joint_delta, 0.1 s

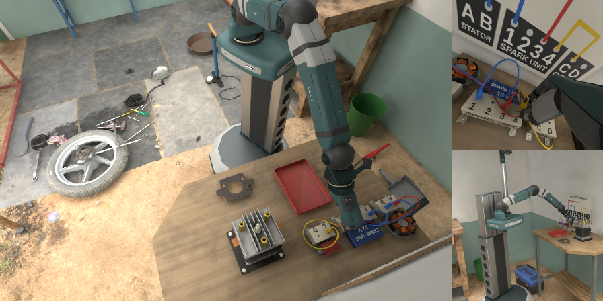R joints -64 64 67 12 17, 354 671 881, -15 9 -98, 63 77 -2, 0, tips 16 36 124, 16 58 125, 7 45 65. Torso joints 695. Base. Camera 760 624 1631, -38 -43 -82, -71 71 -5

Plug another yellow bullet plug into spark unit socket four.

R496510470533399499t500507498i501494498m500500500 B500500500
